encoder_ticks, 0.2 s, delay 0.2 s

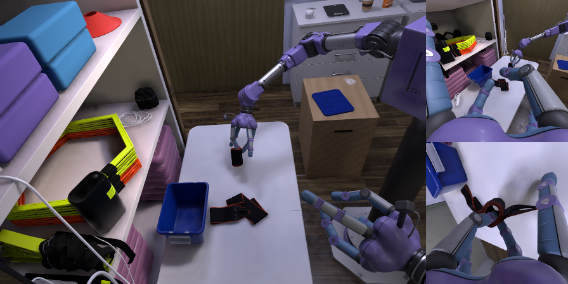R joints -16 69 91 112 -50 -168, 557 -535 114, 54 35 -77, -84 33 -43, 4, tips 0 -12 181, 123 0 175, -2 12 181, -116 0 177. L joints 57 10 65 133 -124 113, 717 98 535, 0 -98 -19, -79 -12 60, 24, tips 0 22 179, 146 0 157, 0 -22 179, -146 0 157. Camera 1078 303 1140, -30 -66 -69, -83 54 -15
1863,2833,3086,3322,1478,136,4,0,-12,181,123,0,175,-2,12,181,-116,0,177,2691,2165,2792,3565,632,3328,24,0,22,179,146,0,157,0,-22,179,-146,0,157

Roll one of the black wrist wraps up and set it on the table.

1860,2794,3087,3283,1481,135,0,0,1,174,129,0,171,0,-5,171,-116,0,176,2691,2165,2792,3565,632,3328,24,0,22,179,147,0,157,0,-22,179,-146,0,157
